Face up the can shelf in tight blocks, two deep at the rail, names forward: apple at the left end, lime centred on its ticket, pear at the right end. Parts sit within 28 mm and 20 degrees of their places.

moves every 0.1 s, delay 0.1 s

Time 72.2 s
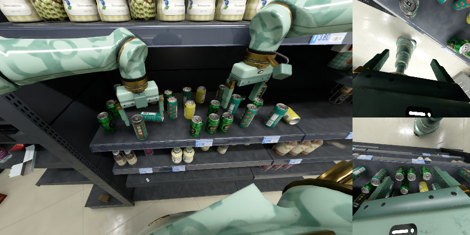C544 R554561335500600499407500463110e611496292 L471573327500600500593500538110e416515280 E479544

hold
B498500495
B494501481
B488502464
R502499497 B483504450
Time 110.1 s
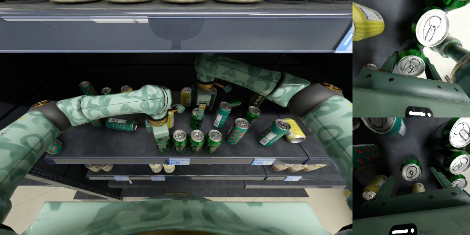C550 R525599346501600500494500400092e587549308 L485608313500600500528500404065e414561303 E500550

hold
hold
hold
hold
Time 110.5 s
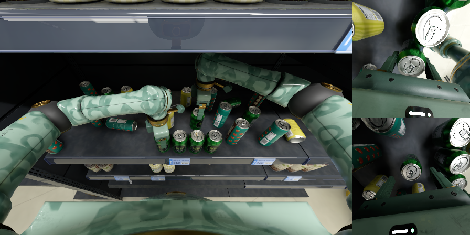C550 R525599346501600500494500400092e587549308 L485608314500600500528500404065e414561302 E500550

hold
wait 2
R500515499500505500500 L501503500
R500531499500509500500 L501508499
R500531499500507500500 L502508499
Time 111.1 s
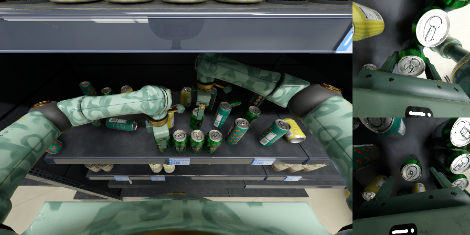C550 R525603346501600500489500401092e586553307 L485610314500600500528500404065e414563302 E500550

R500524499 L502505500
R500516499 L501502500
R500508499500500500460 L500501498500500500514
R500503500500500500460
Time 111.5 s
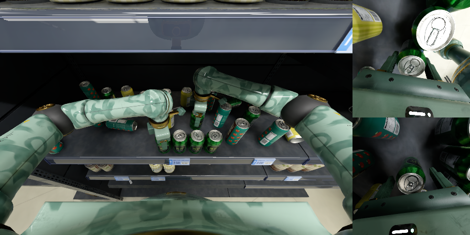C550 R525613345501600500485500401087e586558306 L485612314500600500528501404065e414564302 E500550

R500501500500500500460
R500501499500500500490 L500500500
R500499499500500500490 L500497500
R497492498500502500490 L499484500
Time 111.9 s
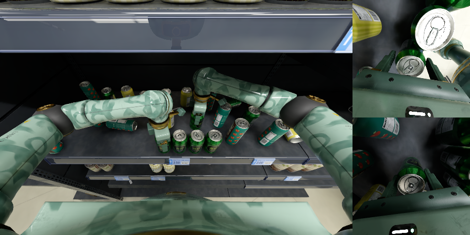C550 R525613345501600500485500401065e586557306 L485612314500600500528500404079e414564302 E500550

R493484495500504500500 L497470501500501500500
R485484490500511500500 L490467504500502501500
R477489486500519500500 L481471509500503503500e489478502
R471494483500526500500 L468480516499506505500
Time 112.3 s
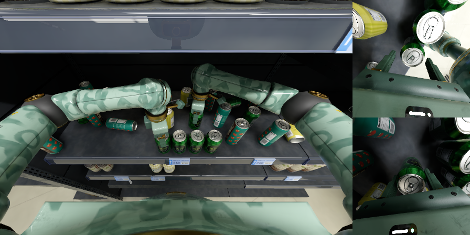C550 R519608342501600500468500405065e582553309 L481599316498600500525501403079e411553304 E500550

R469498482500531500500 L457490522498509507503
R470499483500531501500 L450496527498512510500
R473499484500526501500 L446498529499514513500e480494491
R481501488500517500500 L445499529500515513500
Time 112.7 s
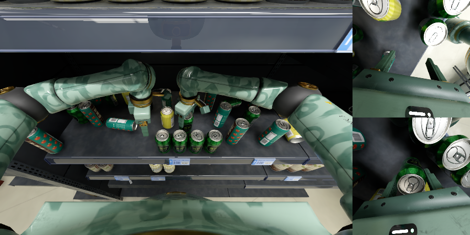C550 R508608335501600500433501425065e575549311 L463596325486599499511500401082e402549300 E500550

R489504492500508500500 L446500529501515513500
R495502496500503500500 L450502527501512511500
L457507524501509509500e488504491
Re500504499 L470518517501506506500e492513492
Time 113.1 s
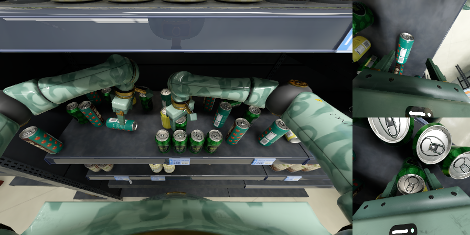C550 R503610332501600500425501434065e572550312 L437597339469595503489500401082e395549296 E500550

R500499499 L481528511501504503500
L491531505
L497528501
L500517499501500501500
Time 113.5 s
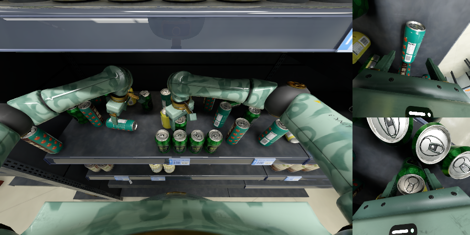C550 R503609332501600500425501434065e572551311 L432608342466594505486500401082e394558293 E500550

L501505499
hold
hold
L501506500
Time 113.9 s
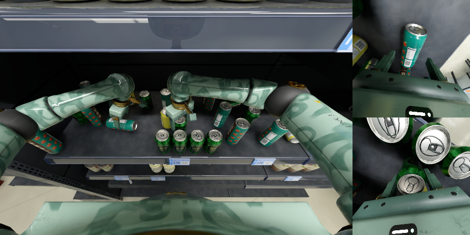C550 R503609332501600500425501434065e572551311 L432611342466594505486500401082e395559292 E500550

R500499499 L501513500
R500504499 L501520500
R500509498 L501524500
R500508498 L500522499
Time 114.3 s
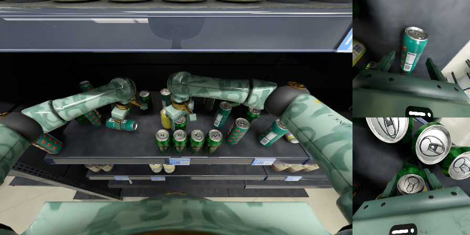C550 R503612332501600500425501434065e572552311 L432619342466594505486500401082e396565291 E500550

R501504498 L500518499
R500501498 L500513499
R500502499500500500514 L500508499501500500460
L500504499500500500460
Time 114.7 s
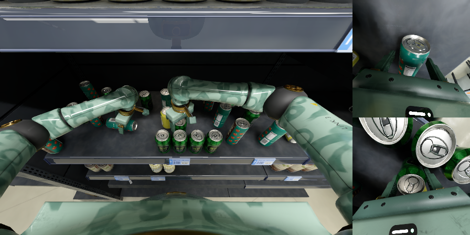C550 R503613332501600500425501434073e572553311 L432626342465594506486501401065e397568290 E500550

R500502499 L500501500500500499460
L500500500500500499490
R500497500 L500498500500500499490
R500483500 L499486502500499499490
